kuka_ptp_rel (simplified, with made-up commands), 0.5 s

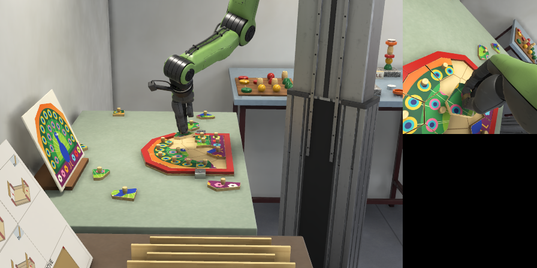R joints -12 16 91 -108 136, 228 -322 867, -3 15 -99, -76 -64 -7, 3, tips 15 39 125, 24 60 126, 6 55 124, -11 42 57. Torso joints 935. Base. Camera 1421 665 1404, -75 -57 -34, -61 79 1

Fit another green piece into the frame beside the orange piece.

PTP_REL {A1 3.52, A2 0.56, A3 -12.22, A4 1.12, A5 15.10}
GRIP(0.0)
